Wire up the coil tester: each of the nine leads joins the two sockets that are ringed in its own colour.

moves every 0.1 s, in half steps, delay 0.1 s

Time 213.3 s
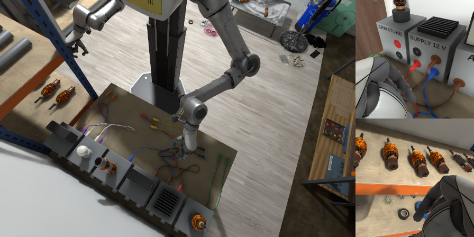C567 R372719438509598481410500456014t516530622i518572624m507547580r489544571e435680533 L512707298450586491465489593013t516470622i518429624m507453580r489457571e591660389

L466516589502560506500e546442498
L464518585504558505500e538438482
L467520580503554503500e527442474
L466526567503544503500
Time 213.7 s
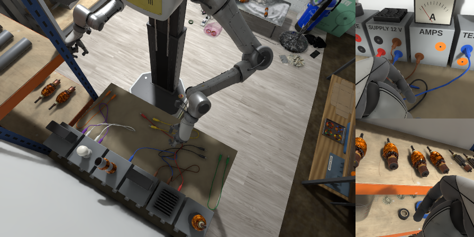C567 R372719438509598481410500456014t516530622i518572624m507547580r489544571e435680533 L505710316449585512505489599013t516470622i518429624m507453580r489457571e600650390

L470534553503534503500
L476536534503520501500
L483530519502510499500
L490518508
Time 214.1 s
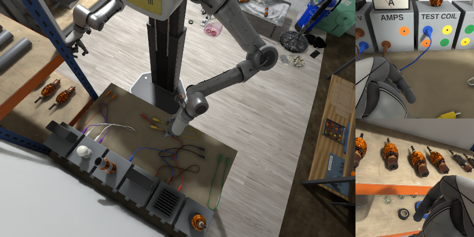C567 R372719438509598481410500456014t516530622i518572624m507547580r489544571e435680533 L499716328453584526529487595013t516470622i518429624m507453580r489457571e601646386

hold
hold
hold
L487498507t501496500i501503500
L474500511t500496499i500503499
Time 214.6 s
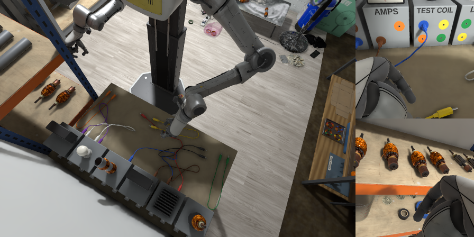C567 R372719438509598481410500456014t516530622i518572624m507547580r489544571e435680533 L498719328453584527530487594013t516470622i518429624m507453580r489457571e600647386

L455504518t501487496i502512495m500500498r500500498
L443506520498500501500t500498500i500502500m500500501r500499500
L436508523t500495499i500504499m500499500r500500499
L434508523t499504502i499496503m500499502r500500501
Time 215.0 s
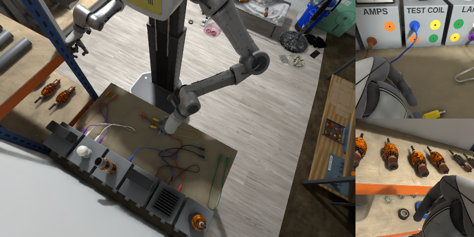C567 R372719438509598481410500456014t516530622i518572624m507547580r489544571e435680533 L490720331453584527531487594000t518461620i519437621m507454579r489456570e595654386

L440512521
L449518518
L469524513
L486526507
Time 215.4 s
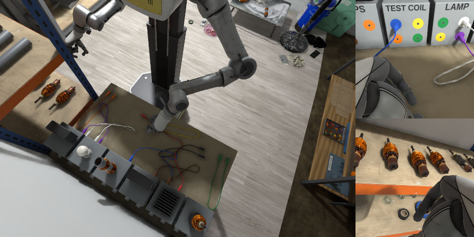C567 R372719438509598481410500456014t516530622i518572624m507547580r489544571e435680533 L478723335453584526531487594006t517465622i518433624m507453581r489456571e586664388

L497526503501500502500
L501522502
L510514499
L518504496e513486495
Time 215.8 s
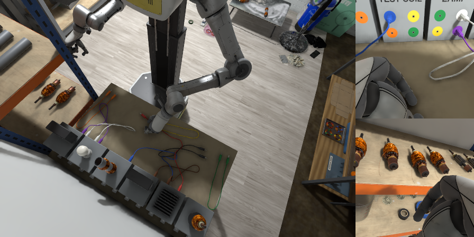C567 R372719438509598481410500456014t516530622i518572624m507547580r489544571e435680533 L476728336453584527531487594006t517465622i518433624m507453581r489456571e584667389

L525498493
L527498493
L530498494
L528498494
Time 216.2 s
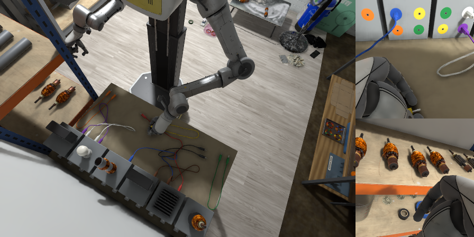C567 R372719438509598481410500456014t516530622i518572624m507547580r489544571e435680533 L480729334452584527531487594006t517465622i518433624m507453581r489456571e587664389

L525498493
L521498495
L510500499
L497502503
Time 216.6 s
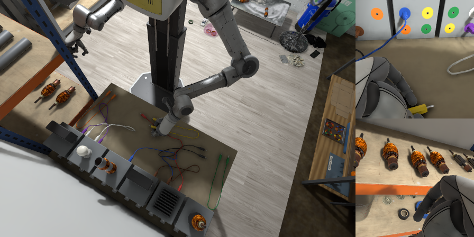C567 R372719438509598481410500456014t516530622i518572624m507547580r489544571e435680533 L486729333452584527531487594006t517465622i518433624m507453581r489456571e590661388

hold
L495500504
hold
hold
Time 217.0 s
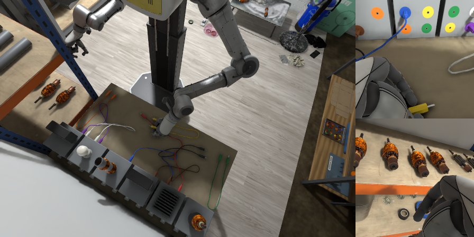C567 R372719438509598481410500456014t516530622i518572624m507547580r489544571e435680533 L485730333452584527531487594006t517465622i518433623m507453581r489456571e590662389

hold
Lt500498500i500501501
Lt501495500i501504501
hold
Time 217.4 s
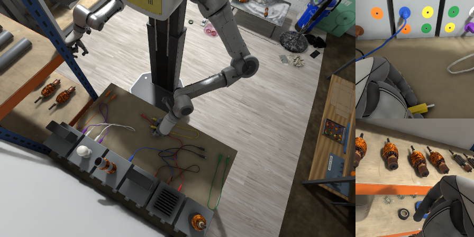C567 R372719438509598481410500456014t516530622i518572624m507547580r489544571e435680533 L485730333452584527531487594005t517464622i518434624m507453581r489456571e590662389

Lt501495500i500505500
Lt500496499i500504498m500500499
Lt501487495i502513494m500500497r500500497
Lt502479491i504520489m500500496
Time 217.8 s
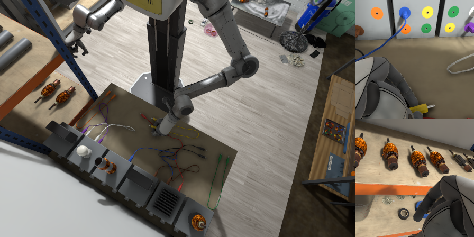C567 R372719438509598481410500456014t516530622i518572624m507547580r489544571e435680533 L485730333452584527531487594000t518461623i519437624m507453580r489456571e590662389

Lt502482492i503517491r500500497
Lt501488496i502510495m500500497r500500497
Lt501489496m500500497r500500497
Lt501489496m500500497r500500497
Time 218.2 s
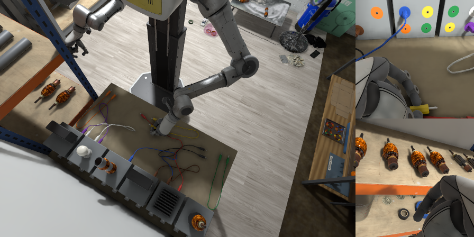C567 R372719438509598481410500456014t516530622i518572624m507547580r489544571e435680533 L485730333453584527531487594000t518460622i523439623m507453576r489456567e590662389

Lt501488496i500511495m500500497r500499497
Lt501489496i501510496m500500497r500499497
Lt501487495i501512494m500500497r500499497
L501496502t502483493i502515492m500500497r500499497
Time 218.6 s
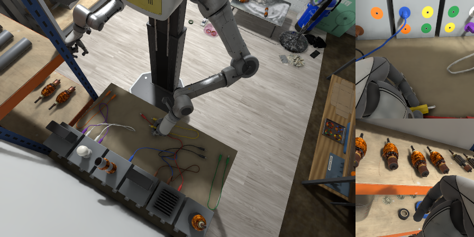C567 R372719438509598481410500456014t516530622i518572624m507547580r489544571e435680533 L485730333453584527531487594000t518460622i520438624m507452572r489455563e590662389

L506484500498500501500t502481492i503517490m500500497
L510470499496500501500t502482492i503516491m500499497r500499498
L511454496494496502500t501488496i501511495r500499499
L505446496494492502500t501489496i502510496
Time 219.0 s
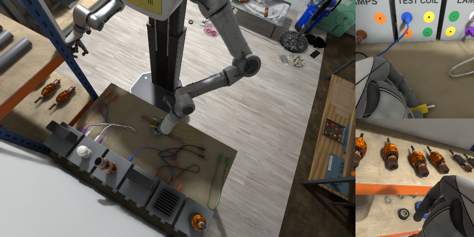C567 R372719438509598481410500456014t516530622i518572624m507547580r489544571e435680533 L487726332452584525531489595000t518460622i520439623m507452568r489454560e591660389

L489450493496480499500t501489496i501510495
L467456491497468499500t501488495i502511494
L449460488498454501500t501488495e429582538
L438460488498446501500t502486494i503513493
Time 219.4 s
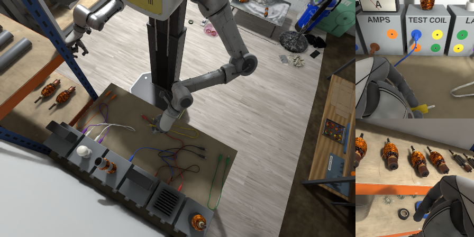C567 R372719438509598481410500456014t516530622i518572624m507547580r489544571e435680533 L483716330449584515514491599000t518460623i519438624m507451568r489454560e589664393

L432464488500442500500t502483493i503515492
L429468485500440500500t502481492i503517490
L427478486502440499500t502479491i503519489e349572511
L427488486504440499500t502478489i503521487e346556504
